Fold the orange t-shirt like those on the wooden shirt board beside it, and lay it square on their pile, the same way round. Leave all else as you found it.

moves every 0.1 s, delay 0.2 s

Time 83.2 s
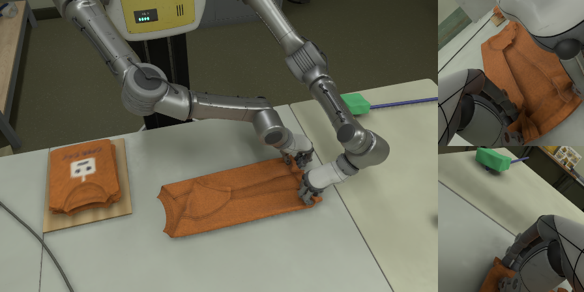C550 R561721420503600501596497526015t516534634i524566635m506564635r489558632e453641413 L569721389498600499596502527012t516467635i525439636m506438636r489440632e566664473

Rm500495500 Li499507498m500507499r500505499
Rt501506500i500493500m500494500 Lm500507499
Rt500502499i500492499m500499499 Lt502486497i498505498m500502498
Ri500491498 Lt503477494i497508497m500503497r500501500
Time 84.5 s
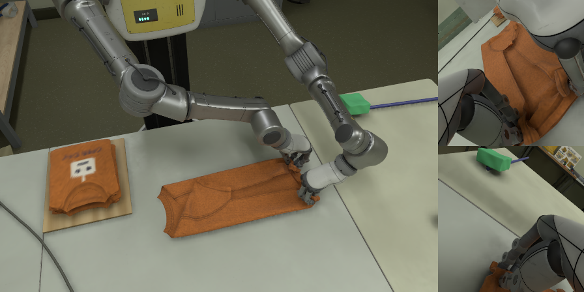C550 R559721420503600501596497526002t516538635i527555636m506558636r489553632e451641412 L568720389498600499596502527001t516463635i526447635m506444636r489448631e566664473

R497492500500500499500t503525491 L498491501501500499500t503474491
R497486500t503524491i496486494m500491496 L497485500t503474491
R495479500500500498500t503524491 L496478500500500498500t503474491
R493474500t503524491e492486488 L494474500500500498500t503473490
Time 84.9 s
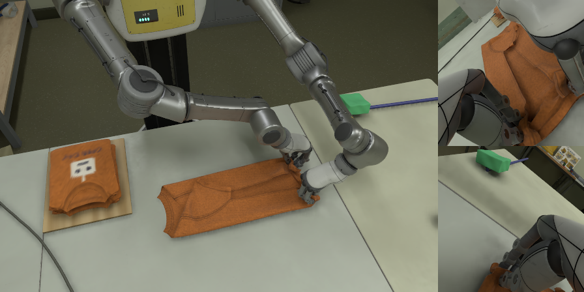C550 R559719420503600501596496527002t517539635i525557636m506558636r489552631e450641411 L568719389498600500596501527001t516463635i527448635m507444636r489448631e566664474

R490472499501500498500t503524491i497485494e489484486 L491472499500500498500t503473490
R489472499501500498500t503524491 L488472497501500498500t503473490
R486473497501500498500t503524491 L486472496501500498500t503473490
R484475497501500498500t503524491 L484473496501500498500t503473490
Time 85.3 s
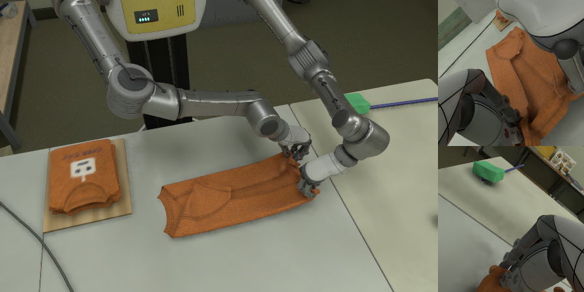C550 R556709419506600501596494527002t517539635i525557636m507558636r489552631e446636406 L566709388501600500596499527001t516463635i527448635m507444637r489448631e568663475

R481475496501500498500t503524491 L482474496501500498500t503473490
R479475496501500498500t503524491 L479475496501500497500t503473490
R477477495501500498500t503524491 L477477494t503473490
R476479494501500498500t503524491 L475478494500500498500t503473490
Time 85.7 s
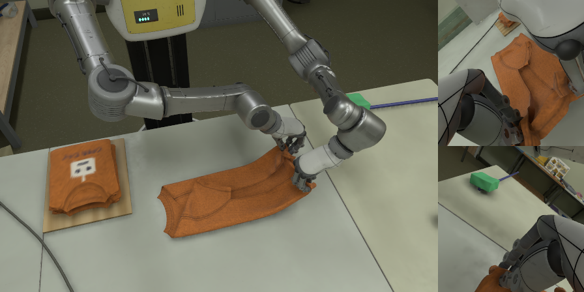C550 R550698417509600502596491526002t517539635i525556636m507558636r489552631e438631400 L559698386505600501596495527001t516463635i527448635m507444637r489448631e568661473

R474480494t503524491 L473480494501500498500t503473490
R472482494501499499500t503524491 L472481494501500497500t503473490
R471484494501499498500t503524491 L472483493t503473490
R472486494501500498500t503524491e473491491 L472485493500501498500t503473490
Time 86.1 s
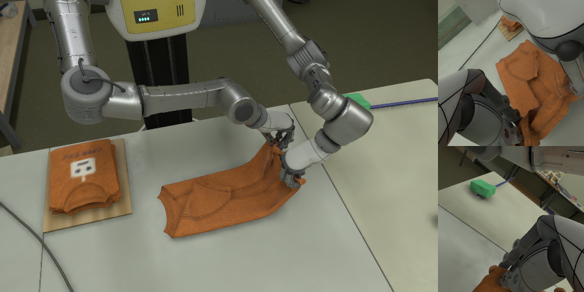C550 R542691415512599502596488526002t517539635i525556636m507558636r489552631e426628394 L551690384508600502596492527001t516463635i527448635m507444637r489448631e566660469

R476489495501500499500t503524491e477491493 L475489494t503473490
R481492496501500499500t503524491e482493495 L480491495501500499500t503473490
R487495498t503524491 L487495498501500499500t503473490
R491497499t503524491 L492497499500500499500t503473490
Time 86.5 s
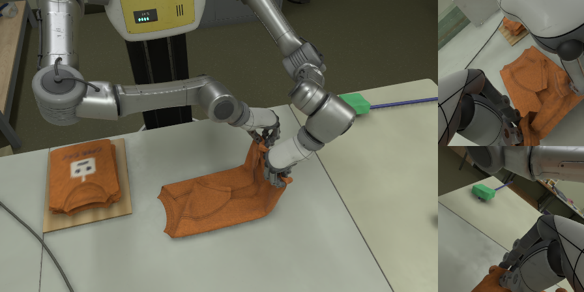C550 R531685412514599503595485526002t517539635i525556636m507558636r489552631e415624390 L540684380511599503596489526001t516463635i527448635m507444637r489448631e563658464

Rt503524491 L496498500t503473490
Rt503524491 Lt503473490
Rt503524491 Lt503473490
Rt503524491 Lt503473490
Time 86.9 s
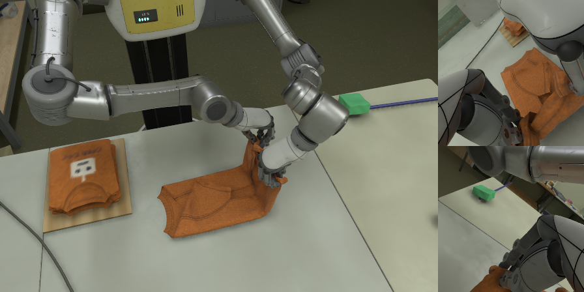C550 R528684411515599504595484526002t517539635i525556636m507558636r489552631e411623389 L537683379512599503596488527001t516463635i527448635m507444637r489448631e561658463

Rt503524491 Lt503473490
R497499501t503524491 L497499500t503473490
R495498500t503524491 L495498500t503473490
R492497499t503524491 L492497499500500499500t503473490
R489496498500500499500t503524491 L489496498t503473490
R485496497t503524491 L484495497500500499500t503473490
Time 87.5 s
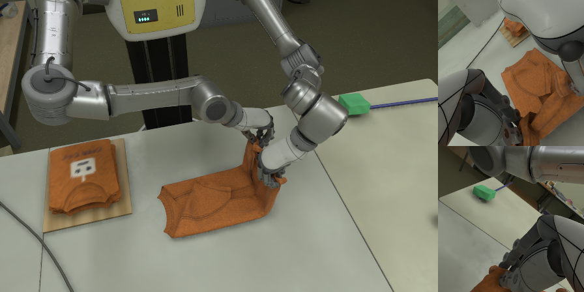C550 R527684411515599504595485526002t517539635i525556636m507558636r489552631e410623389 L536683379512599503596488526001t516463635i527448635m507444637r489448631e561658462

R481496496501500499500t503524491 L481495496500500499500t503473490e487500489
R477496496501500498500t503524491 L477496495500500498500t503473490
R473497494t503524491 L473497494501500498500t503473490
R469498493500500498500t503524491 L469497493501500497500t503473490
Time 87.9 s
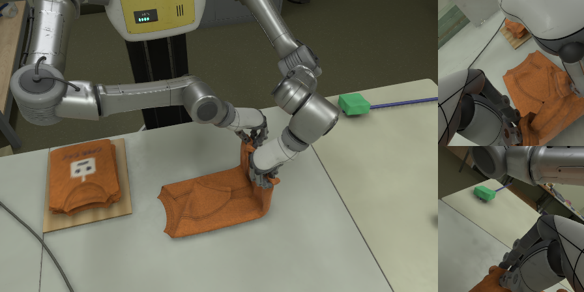C550 R522682409516599504595483526002t517539635i525556636m507558636r489552631e404622388 L530682377513599503595486526001t516463635i527448635m507444637r489448631e558658460

R467499492501500498500t503524491 L468498492t503473490
R467501492t503524491 L467500492500500498500t503473490
R467503492501500499500t503524491 L467502492500500498500t503473490
R468505493501500498500t503524491 L467505492500500497500t503473490
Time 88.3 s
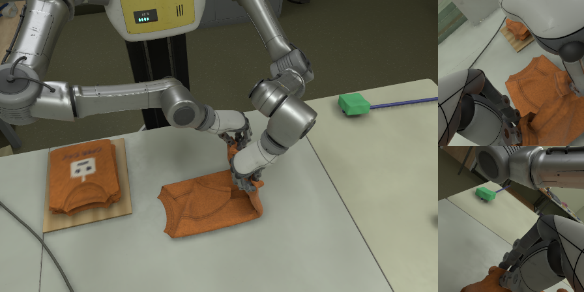C550 R510681406519598505594480526002t517539635i525556636m507558636r489552631e391622387 L519681374516599505595483526001t516463635i527448635m507444637r489448631e551657455

R468507493t503524491 L468507493500500497500t503473490
R470509493501500498500t503524491e475492504 L469508493500501498500t503473490
R471511494t503524491e475494505 L471510493500500498500t503473490
R472512494500500498500t503524491e479494505 L472512493500500498500t503473490
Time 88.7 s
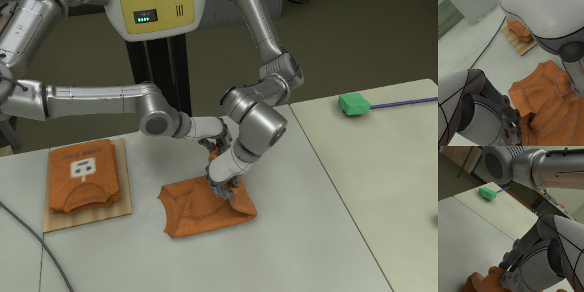C550 R497684402522597506594477526002t517539635i525556636m507558636r489552631e377620389 L506683370520598506594479526001t516463635i527448635m507444637r489448631e543657449

R473514495t503524491e480496505 L473513494500500498500t503473490e488491490
R475515495501500499500t503524491e483498505 L474514494500500498500t503473490e494486489
R477517496501500499500t503524491e485500505 L477516495500500498500t503473490e494487490
R479519495501500498500t503524491 L479518496500500498500t503473490
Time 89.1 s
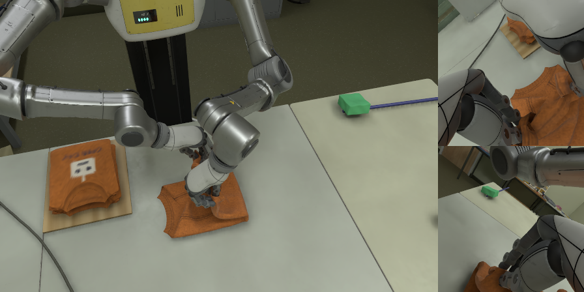C550 R485689398525597506593474526002t517540635i525557636m507558636r489552631e367618391 L494688367523597507594476526001t516463635i527448635m507444637r489448631e536656445

R481519496t503524491 L481519496500500498500t503473490
R482521497500500498500t503524491 L483520496500500498500t503473490
R484521498500500498500t503524491 L484521497499500498500t503473490
R486522498t503524491 L486523498499500498500t503473490
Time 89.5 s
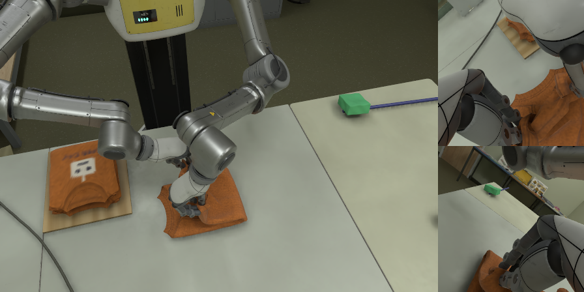C550 R477695396527596508593472525002t517540635i525557636m507558636r489552631e360619393 L486695364526596508593472526001t516463635i527448635m507444637r489448631e531653442

R489522498501500499500t503524491 L489523498500500498500t503473490
R492522499501500499500t503524491 L491522498500500498500t503473490
R494521499500500498500t503524491 L494520499500500498500t503473490
R496518500t503524491 L496518500t503473490
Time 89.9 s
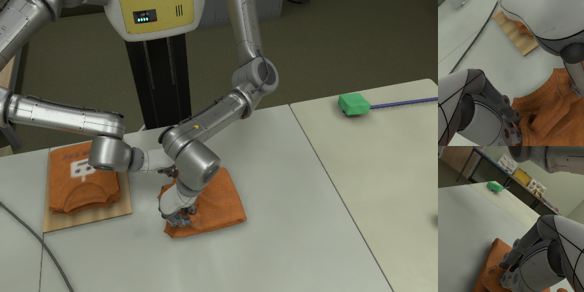C550 R470706394530595508592469525002t517540635i525557636m507558636r489552631e356626396 L479706362530595509592469526001t516463635i527448635m507444636r489448631e524654441

R497516501500500499500t503524491 L498515501500500499500t503473490
R499512501t503524491 L499511501t503473490
R500509501500500499500t503524491e502511503 L500509501499501499500t503473490
R500506501t503524491 L500506501t503473490
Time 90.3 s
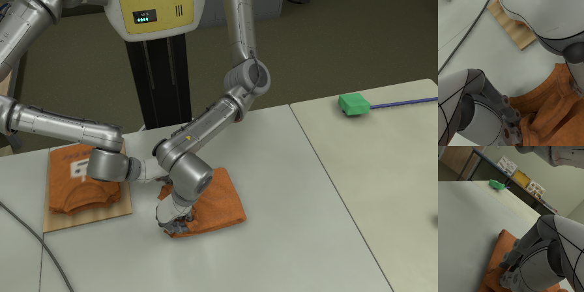C550 R468714393532594509591467525002t517540635i525557636m507558636r489552631e355634399 L477714361532594509591467525001t516463635i527448635m507444636r489448631e519655440

R500504501t503524491 L500503501500500499500t503473490
Rt503524491 Lt503473490
Rt503524491 Lt503473490
Rt503524491 L501499502t503473490
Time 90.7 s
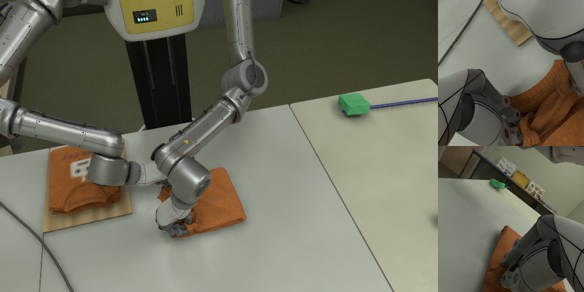C550 R468717393533594509591466525002t517540635i525557636m507559636r489552631e355637400 L476717361533594509591466525001t516463635i527448635m507444636r489448631e517655440

Rt503524491 Lt503473490
Rt503524491 Lt503473490
Rt503524491 Lt503473490
Rt503524491 Lt503473490
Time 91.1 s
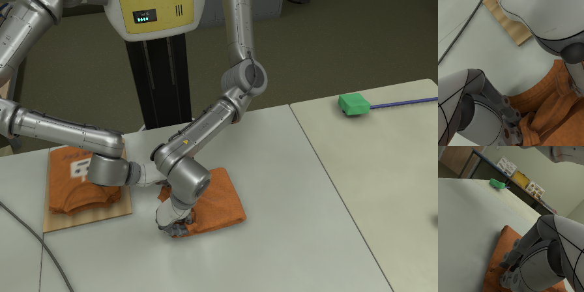C550 R468717393533594509591466525002t517540635i525557636m507559636r489552631e355637400 L477717361533594509590466525001t516463635i527448635m507444636r489448631e517655440

Rt503524491 Lt503473490
Rt503524491 Lt503473490
Rt503524491 Lt503473490
Rt503524491 Lt503473490
Rt503524491 Lt503473490
Rt503524491 Lt503473490
R499500501499500504500t502517493i498491496m499496497r500504501 L499499500499500504500t502480493i496506498m500504497r500495501
R497500500498500509500t499500498i499506500m500508499r500512501 L496499498498500509500t500497497i498491501m500491499r500484501
R497499500497500512500t498486499i500518500m500513499r500522500 L496498498497500512500t498511499i499477501m500481499r500475500
R497498500497500513500t497482500i500520499m500518499 L497498500496500512500t498515499i500480499m499484499r500480500
R498497501496500512500t497483500i499518498m500516499r500510499e516477488 L498497501496500512500t498515501i499481499m500486500r500488499
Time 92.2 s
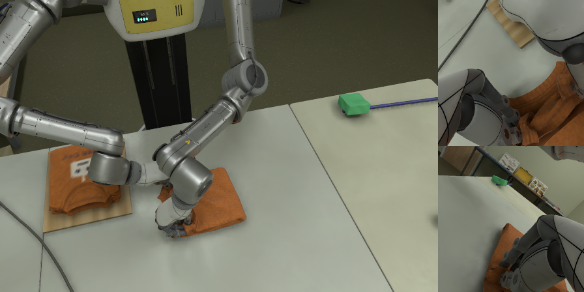C550 R467717393528596508592471526004t517540634i526559636m506561636r489557632e357632398 L475717361528596508592471525003t516462635i525446636m507441636r489442632e518656441

R498496501496500512500t499493500i499507499m500509500r500507500 L498497501497500513500t499506500i499490499m500493500
R496496501496500512500t500499500i500501500m500501500r500505500 L495497500497500513500m500497500
R494497500497500513500m500498501 L494497500497500513500
R493497499497500513500 L493496500496500512500
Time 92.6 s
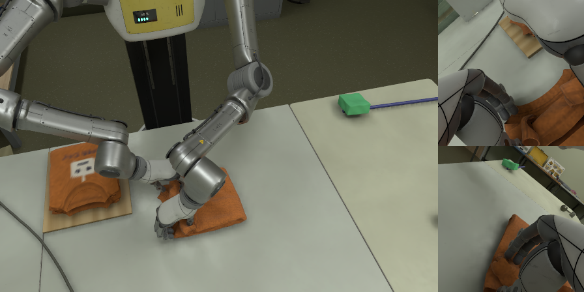C550 R465717392511599503596489527043t514522634i524580635m507581635r489576631e362623393 L473716360511599503596489526039t514477634i525422636m507422635r489421631e522660444

R493497499497500512500m500499500 L494497500496500512500
R492498499497500510500 L494497499497500510500
R491498499498500507500 L494498499499500507500
R491498499499500505500 L493498500499500505500
